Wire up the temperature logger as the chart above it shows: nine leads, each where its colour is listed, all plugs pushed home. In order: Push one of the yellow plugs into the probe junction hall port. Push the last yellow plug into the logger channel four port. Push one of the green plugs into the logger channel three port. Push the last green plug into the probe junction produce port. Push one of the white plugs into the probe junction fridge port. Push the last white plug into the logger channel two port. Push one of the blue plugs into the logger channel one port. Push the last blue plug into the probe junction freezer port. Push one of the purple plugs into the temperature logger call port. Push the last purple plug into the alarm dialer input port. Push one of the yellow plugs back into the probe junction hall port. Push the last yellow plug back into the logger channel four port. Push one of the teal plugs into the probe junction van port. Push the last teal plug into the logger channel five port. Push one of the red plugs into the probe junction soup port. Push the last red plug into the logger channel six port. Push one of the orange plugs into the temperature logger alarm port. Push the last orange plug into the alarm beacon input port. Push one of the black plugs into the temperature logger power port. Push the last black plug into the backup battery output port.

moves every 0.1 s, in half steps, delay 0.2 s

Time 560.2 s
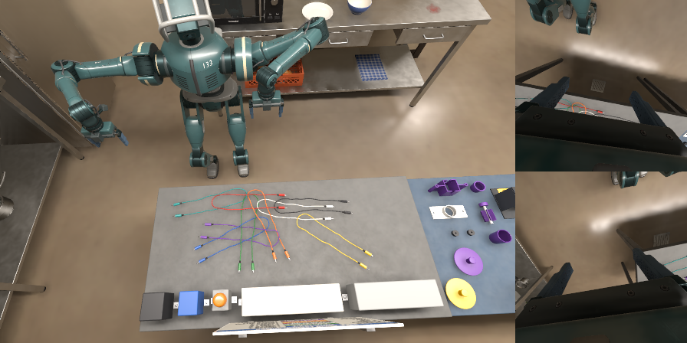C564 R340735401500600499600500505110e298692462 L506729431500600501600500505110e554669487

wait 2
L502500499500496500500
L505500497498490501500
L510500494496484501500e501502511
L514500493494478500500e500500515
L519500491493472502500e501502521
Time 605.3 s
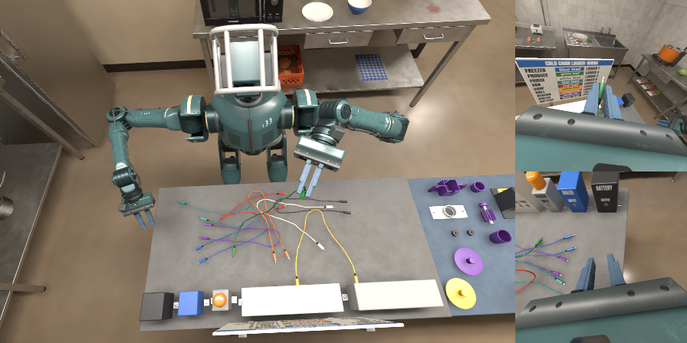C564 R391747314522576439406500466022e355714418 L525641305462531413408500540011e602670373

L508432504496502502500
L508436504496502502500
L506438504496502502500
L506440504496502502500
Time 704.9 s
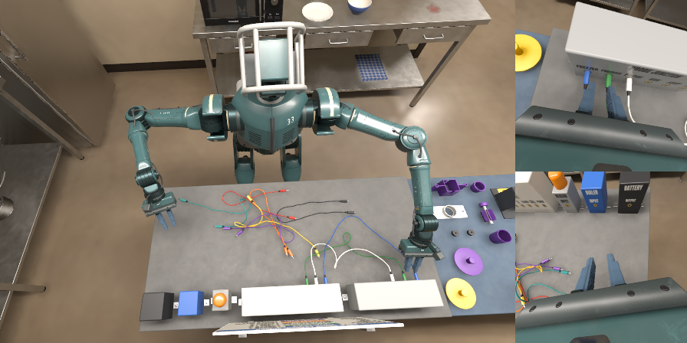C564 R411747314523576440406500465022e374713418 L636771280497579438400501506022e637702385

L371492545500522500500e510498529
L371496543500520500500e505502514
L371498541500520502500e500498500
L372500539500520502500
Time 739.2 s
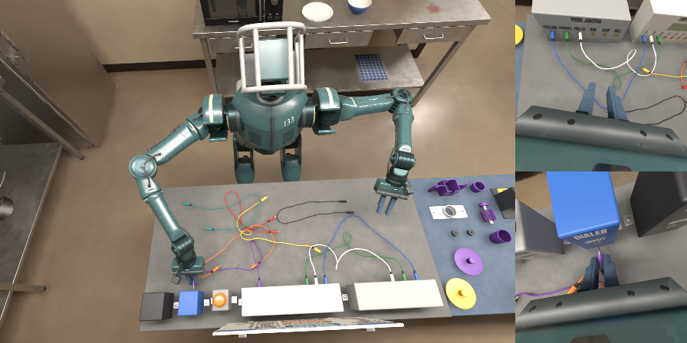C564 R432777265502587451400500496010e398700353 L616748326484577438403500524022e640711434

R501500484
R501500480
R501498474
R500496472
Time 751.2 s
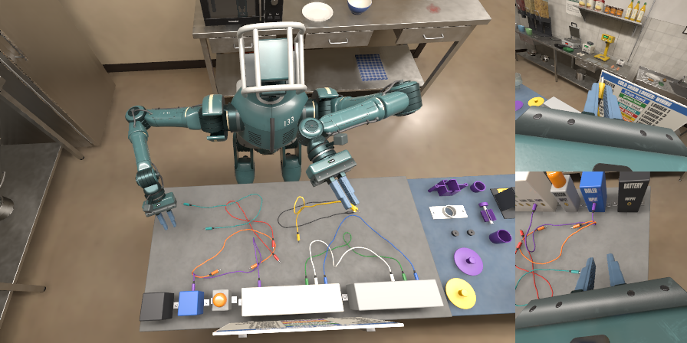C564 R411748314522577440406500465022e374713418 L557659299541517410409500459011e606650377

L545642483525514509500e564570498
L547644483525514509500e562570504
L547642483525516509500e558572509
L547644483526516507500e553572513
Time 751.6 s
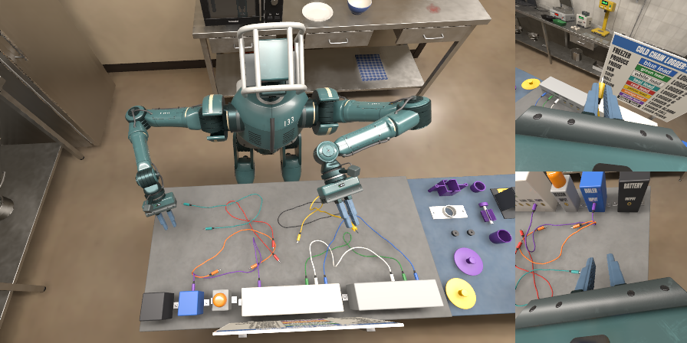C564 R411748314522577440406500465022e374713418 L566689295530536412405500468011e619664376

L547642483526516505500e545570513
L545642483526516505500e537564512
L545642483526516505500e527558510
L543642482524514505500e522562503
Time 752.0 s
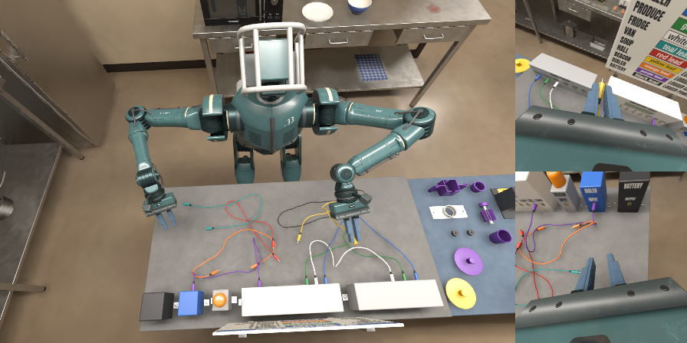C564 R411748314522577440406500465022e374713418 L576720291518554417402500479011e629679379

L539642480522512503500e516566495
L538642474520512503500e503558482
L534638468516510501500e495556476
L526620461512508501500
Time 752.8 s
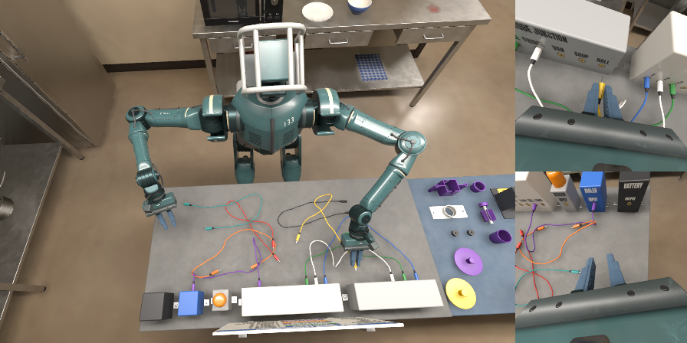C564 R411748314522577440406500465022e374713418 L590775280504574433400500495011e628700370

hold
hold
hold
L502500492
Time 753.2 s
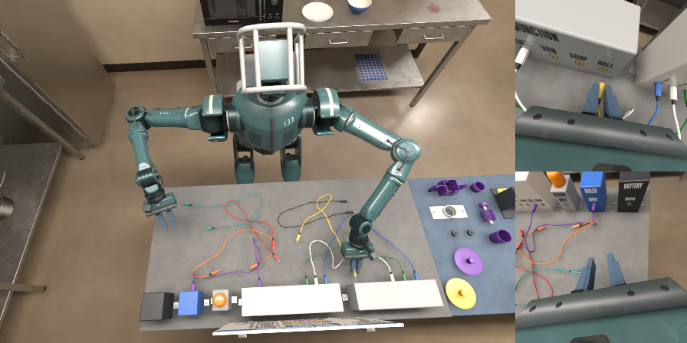C564 R411748314522577440406500465022e374713418 L591778276504574433400500495011e626701368

L505502484498500500500
L503502482
L501500484
L499500486
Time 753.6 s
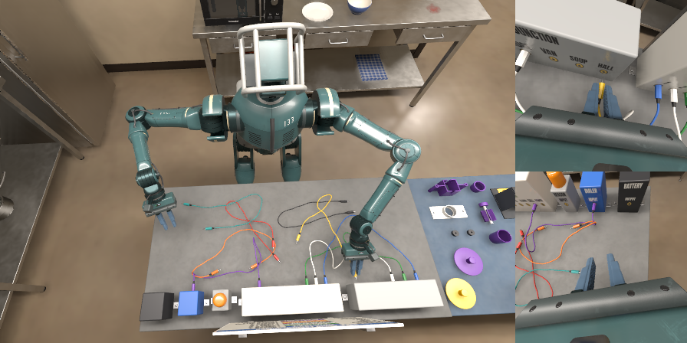C564 R411748314522577440406500465022e374713418 L591778274504574432400500495011e625702366

L501500486
L501500484
L501496480
L502494474e487490487
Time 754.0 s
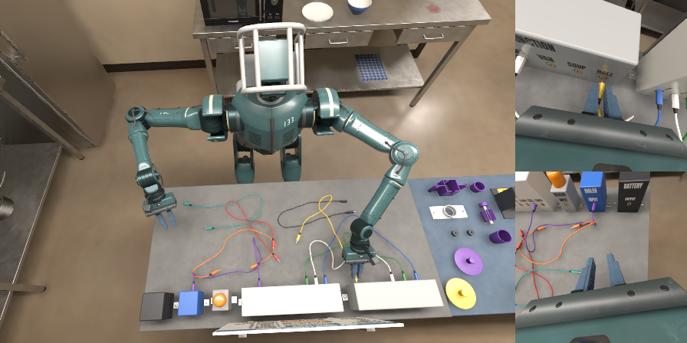C564 R411748314522577440406500465022e374713418 L591779271504574433400500495011e624702365

L502492474
L502490474
L501492482
L500494492
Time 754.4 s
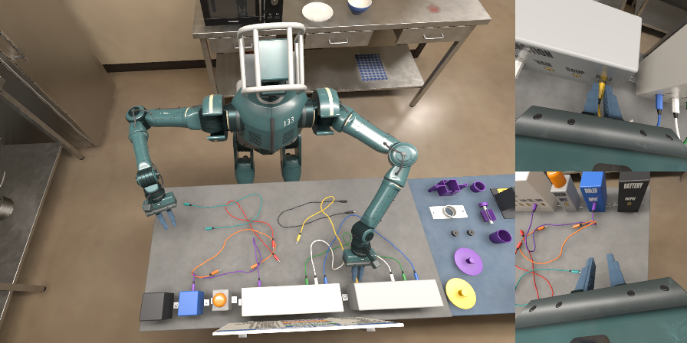C564 R411748314522577440406500465022e374714418 L592779268504575434400500495011e621700362

L500496500
L500496502
hold
hold
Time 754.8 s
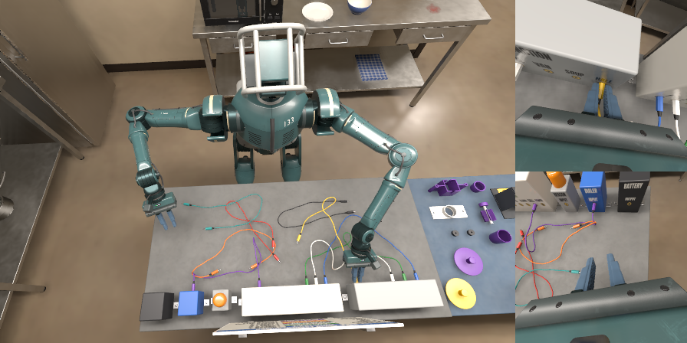C564 R411748314522577440406500465022e374714418 L592779268504574433400500495011e622701363

L498496502498500500511
hold
hold
L502502500
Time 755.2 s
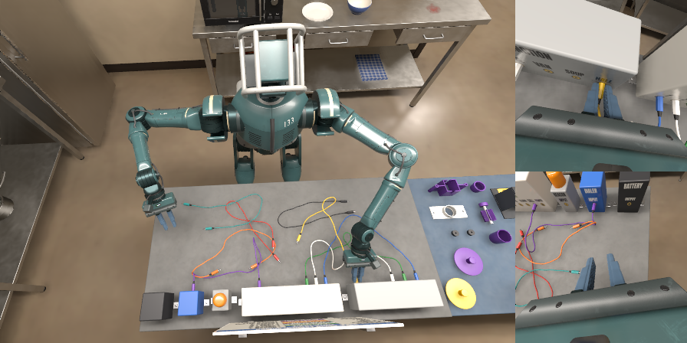C564 R411748314522577440406500465022e374714418 L591778269504573432400500495019e622701363

L502500502
L495484516500502500500
L486464535502506500500
L468456562502512500500e530472540
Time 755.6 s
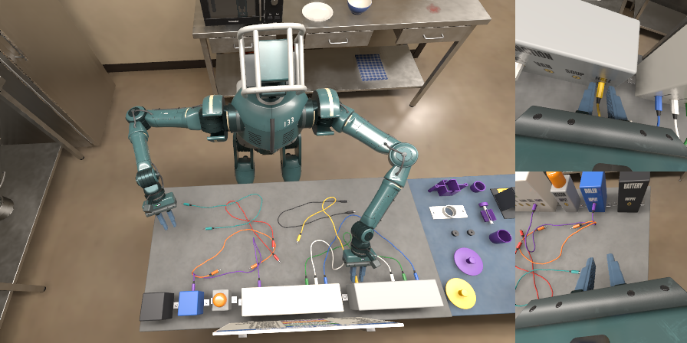C564 R411748314522577440406500465022e374714418 L591778269504573432400500495022e623701364

L445460585502518500500e533476546
L428474596502522500500e530488542
L420490598502524500500e518496529
L414504595502524500500
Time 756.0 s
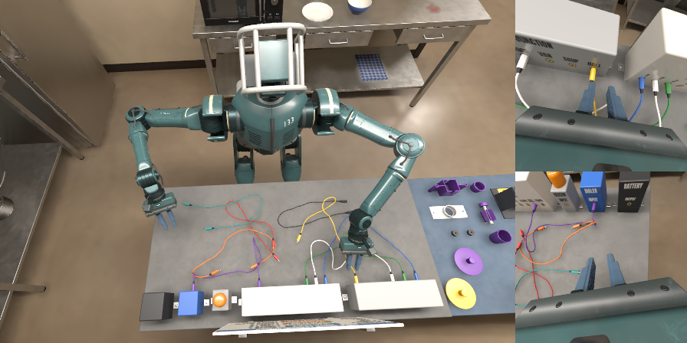C564 R411748314522577440406500465022e374713418 L585770281498574433400500503022e628697371

L412510595504524500500e507520510
L410514593504524498500e500528498
L413518589502524498500e493528488
L415522581502524500500e489520479
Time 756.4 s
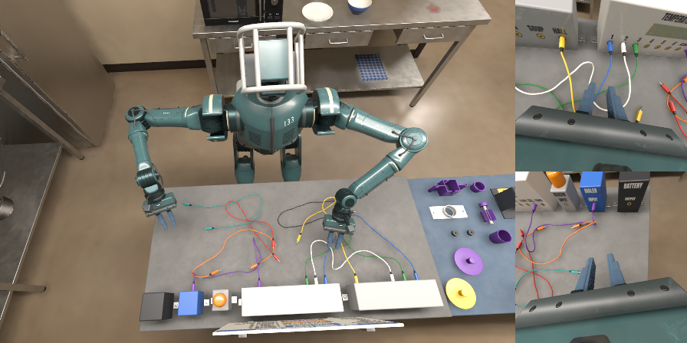C564 R411748314522577440406500465022e374713418 L565770303486575436402500522022e632699376

L424522572502522500500e482518471
L441524551502518500500e480516469
L456524530502514500500
L475516513
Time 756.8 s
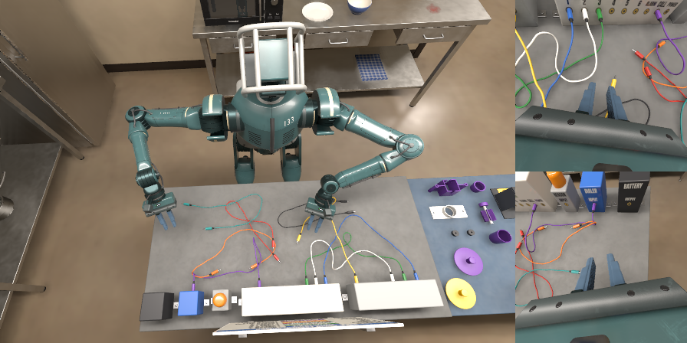C564 R411748314522577440406500465022e374713418 L548774320476576440407500537022e628704370

hold
L500500500
hold
L500502498
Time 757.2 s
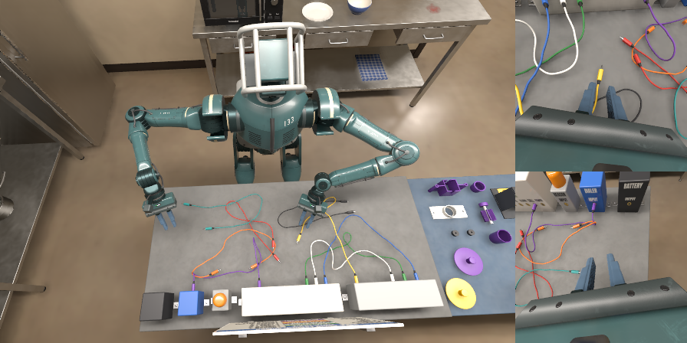C564 R411748314522577440406500465022e374713418 L544777322473576441409500542022e627705368

L495508486
L490518471500502500500
L488530463
L486538463
L488538469
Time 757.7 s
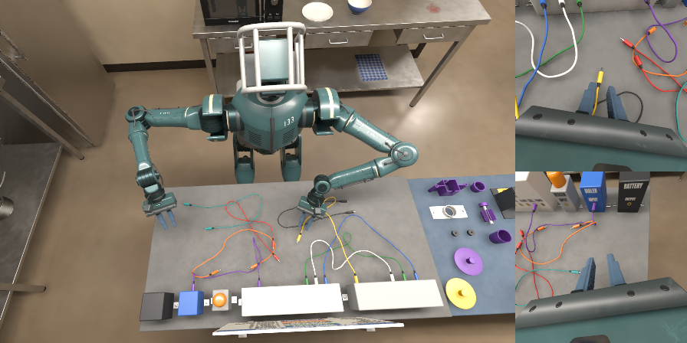C564 R411748314522577440406500465022e374713418 L543779318473576442409500542022e624707365

L491534477
L495526486e487510487
L497518490
L496510494
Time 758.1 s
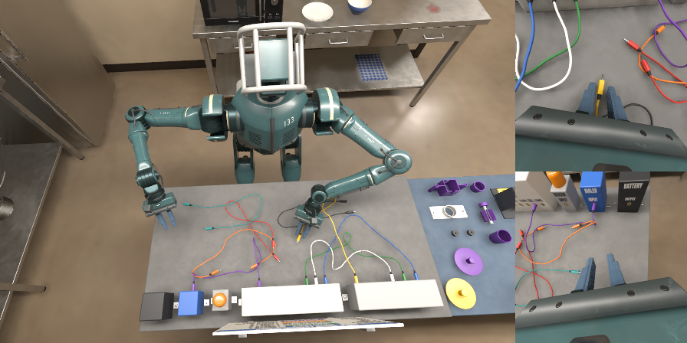C564 R411748314522577440406500465022e374713418 L540787312473577442409500542022e620711361

hold
hold
L502500500500500500478
hold
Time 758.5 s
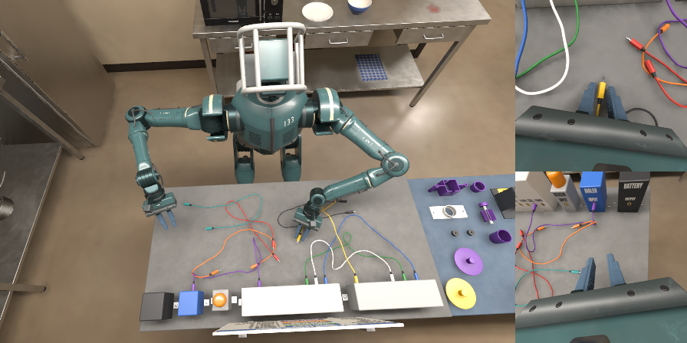C564 R411748314522577440406500465022e374713418 L540789311473576442409500542022e619711361

L500500500
hold
hold
hold
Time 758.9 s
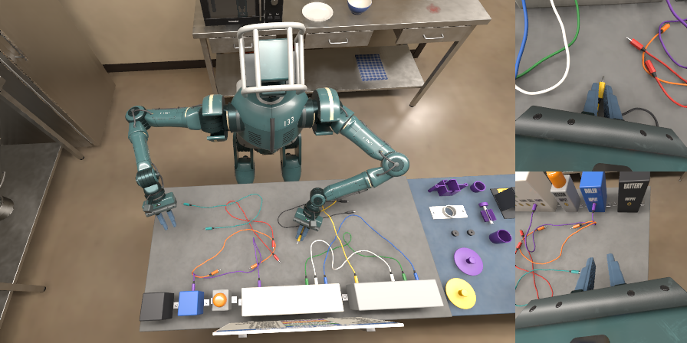C564 R411748314522577440406500465022e374713418 L540789311473576442409500543011e619711361

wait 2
L498472496500496500500
L497442486500490500500
L490424457500478500500e477458477
L484426425500466500500e454460457
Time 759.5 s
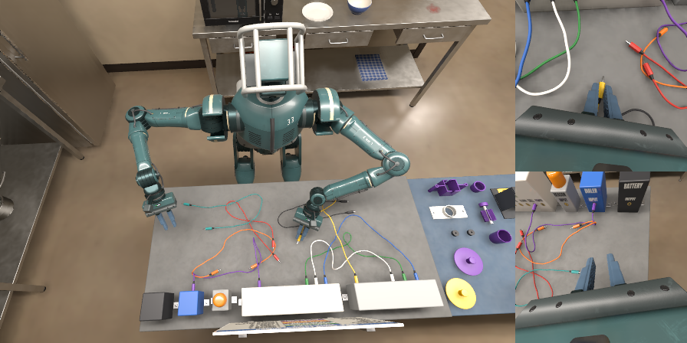C564 R411748314522577440406500465022e374713418 L540783310475576441408500539011e619708360

L478452397500456500500e429478442
L477484382498452500500e413498437
L480510389498460500500
L488524403498468500500
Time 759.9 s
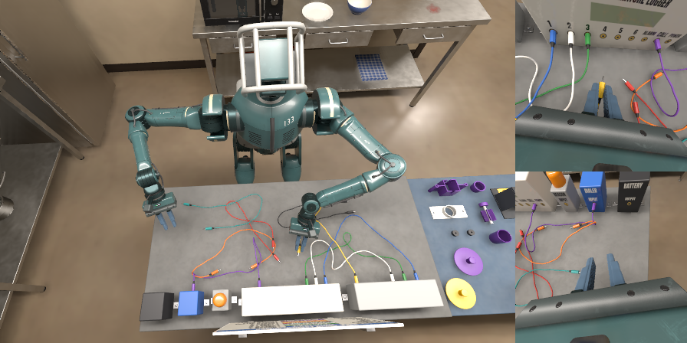C564 R411748314522577440406500465022e374713418 L536773293490576436401500516011e611703353

L494528430498480502500
L499526452498490502500
L501516476498496500500
L500506492
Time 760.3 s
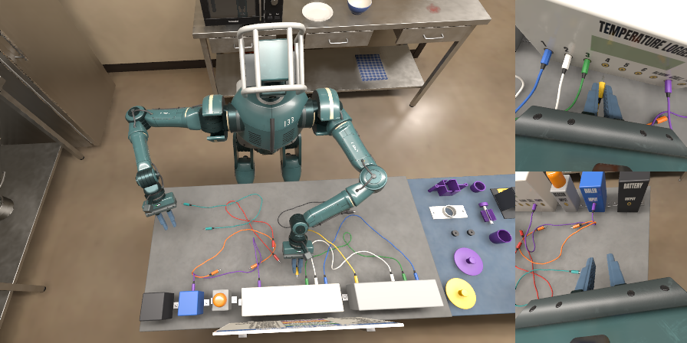C564 R411748314522577440406500465022e374713418 L534778274503575434400500495011e594709344

hold
hold
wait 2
L500504492
L501506484502500500500
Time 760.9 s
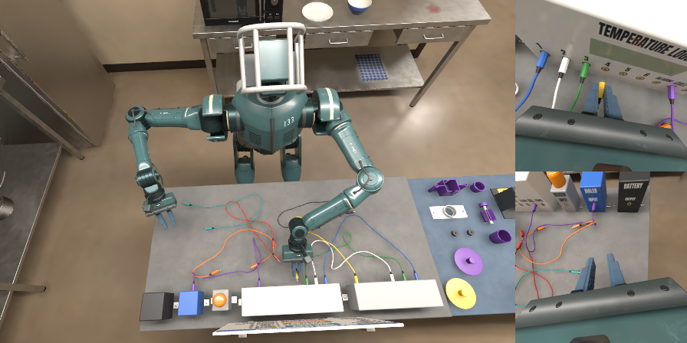C564 R411748314522577440406500465022e374713418 L534778273504575434400500494011e593709344

L499504482
L499500484
L499500486
L501500484
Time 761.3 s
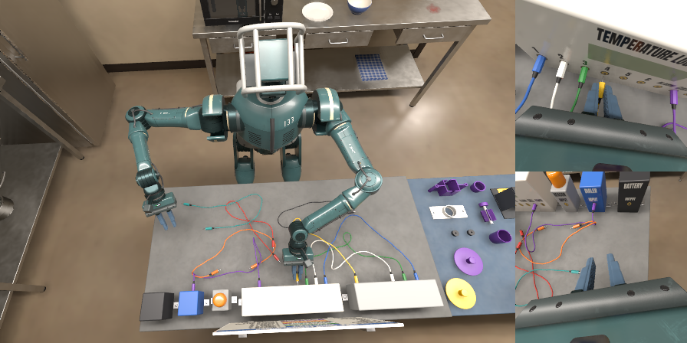C564 R411748314522577440406500465022e374713418 L534779270504576435400500494011e592710343

L501500482
L503500476
L504498474e488492495
L504496472e490494497
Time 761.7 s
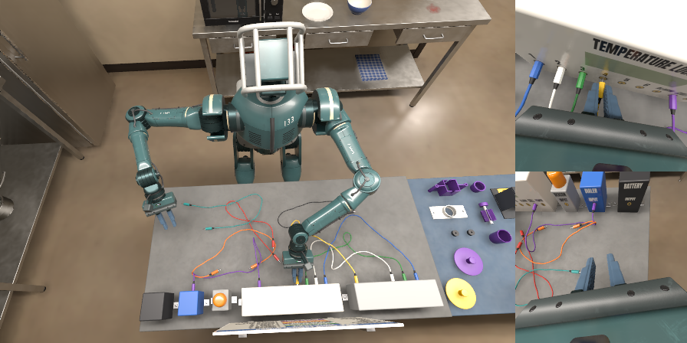C564 R411748314522577440406500465022e374713418 L534779267504576435400500494011e590710343

L504494472e488498495
L503496480
L502498492
L502500500
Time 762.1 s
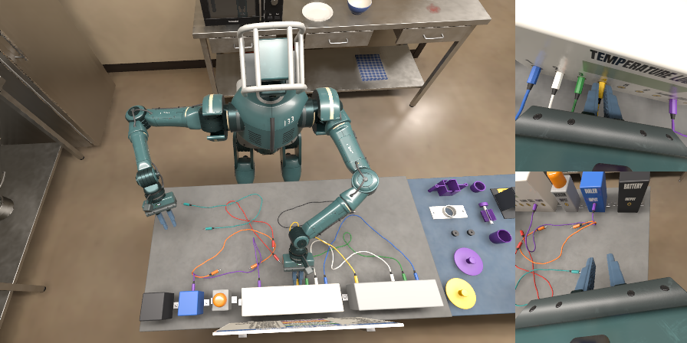C564 R411748314522577440406500465022e374713418 L534779266504577437400500494011e589709342

hold
L502500500
hold
hold
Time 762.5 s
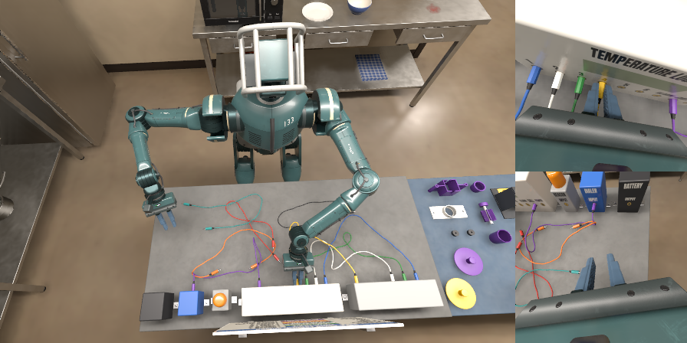C564 R411748314522577440406500465022e374713418 L534779266503576435400500495011e589710342

L500500500498498500511
hold
hold
hold
L495490510500506500500
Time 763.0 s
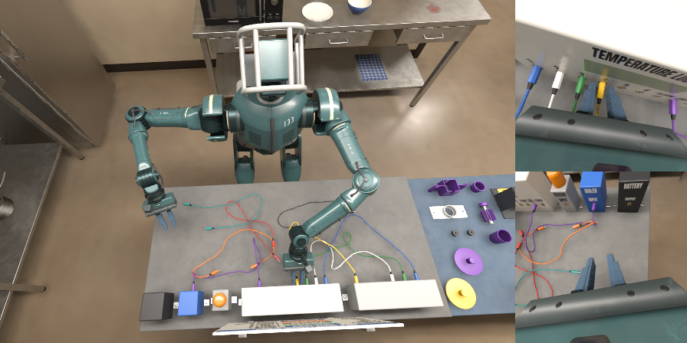C564 R411748314522577440406500465022e374713418 L534779266504575434400500494022e589710342

L486470527500516500500
L465456548500528500500
L436458566500542500500
L413470577500550500500e510474503
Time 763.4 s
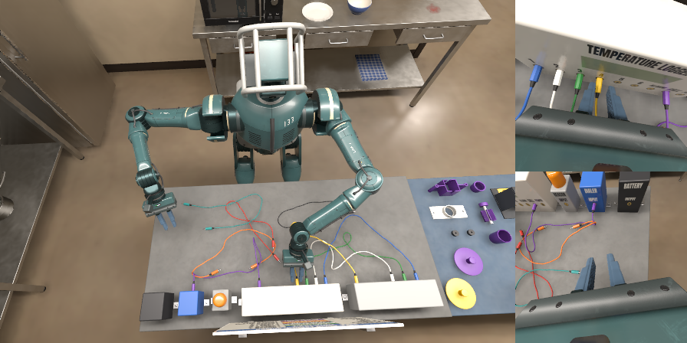C564 R411748314522577440406500465022e374713418 L531774271497575434400500505022e593707344

L401480578500552500500e492476498
L395492576500552500500
L392500574502554500500
L392502574502554500500e459498486
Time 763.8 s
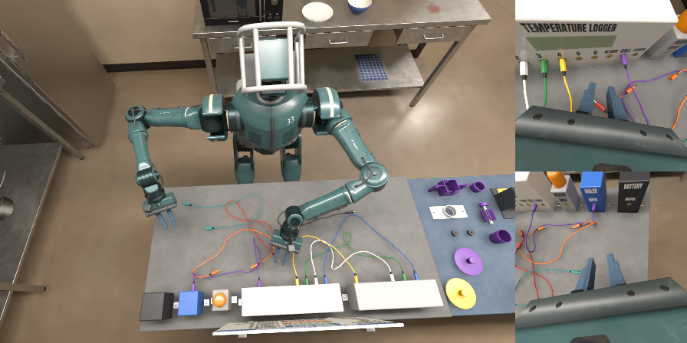C564 R411748314522577440406500465022e374713418 L511769287473575440409500541022e593702343

Re500498500 L392504572500554500500e451492485
L390508572500554500500e441496485
L392512570500554500500e437498486
L390508568500554500500e425492488
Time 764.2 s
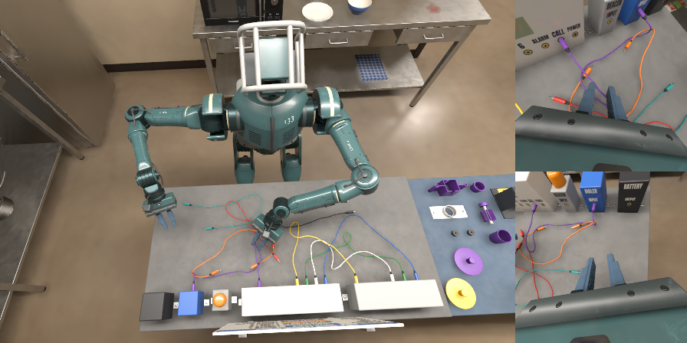C564 R411748314522577440406500465022e374713418 L488771302453576455431500573022e583702340

L390512568500554500500e420488491
L394514564500552500500
L400516558500550500500
L419516545500544502500
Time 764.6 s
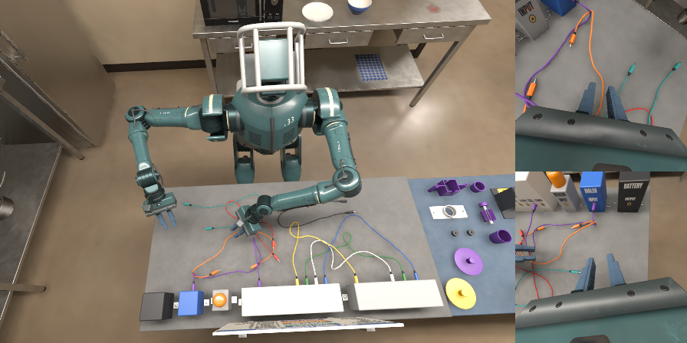C564 R411748314522577440406500465022e374713418 L465773317440577477464500593022e566700338

L442516529500534502500
L465512516500522502500
L486506507
hold
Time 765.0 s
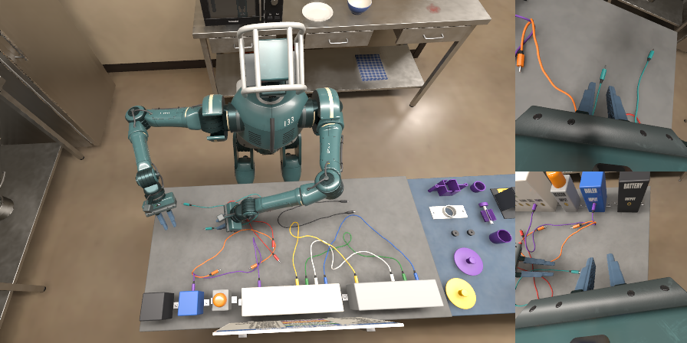C564 R411748314522577440406500465022e374713418 L451777324436576493489499599022e556706339

hold
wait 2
L500502498
hold
hold
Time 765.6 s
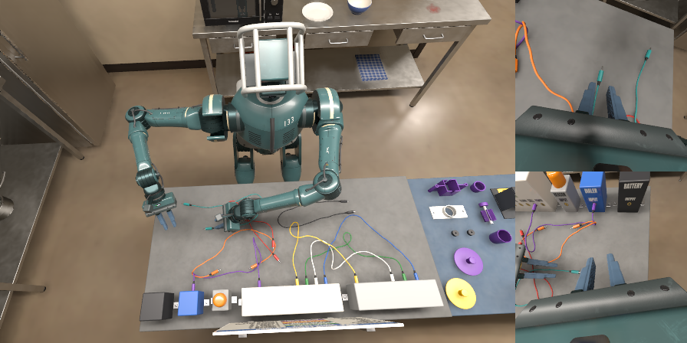C564 R411748314522577440406500465022e374713418 L451777324436576494490499599022e556707339

L500500500
hold
L498502500
L486510497498502498500
L472522496498504498500
L464534496500504500500
L464540494
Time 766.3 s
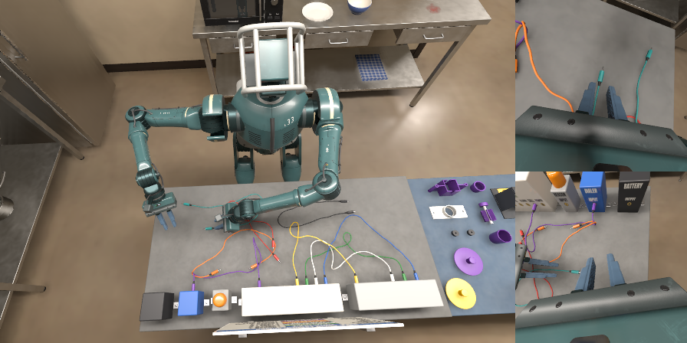C564 R411748314522577440406500465022e374713418 L449778323436577494491500600022e552710339

L470538494
L476534497
L484526497
L490518499
